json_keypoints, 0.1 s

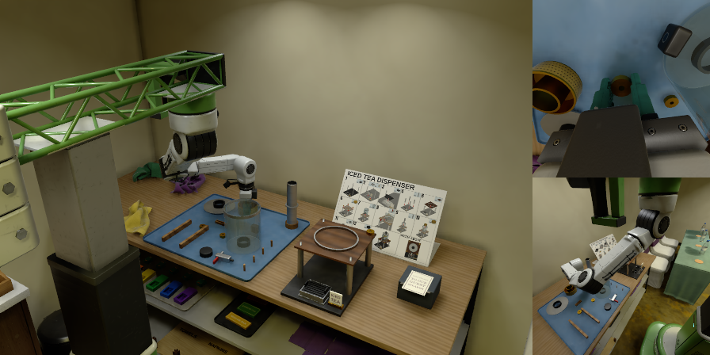R 793 135 74, 1 0 -100, -89 -46 -1, 29. Base. Camera -685 -869 1073, 77 47 -42, 51 -86 -2
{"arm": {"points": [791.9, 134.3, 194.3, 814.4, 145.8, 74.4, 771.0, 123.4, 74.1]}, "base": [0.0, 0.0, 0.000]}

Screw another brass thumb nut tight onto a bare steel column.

{"arm": {"points": [790.5, 119.0, 238.9, 798.4, 124.7, 118.9, 782.4, 112.7, 118.9]}}
